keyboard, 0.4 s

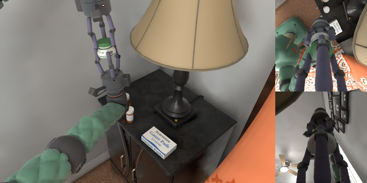R -106 390 642, -11 -99 9, -31 12 94, 57. L -109 355 645, 11 99 -8, 80 -4 59, 49. Camera 792, -1 66 75, 100 1 0

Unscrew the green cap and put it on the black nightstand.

R> x9 L> k3 q27 j2 x10
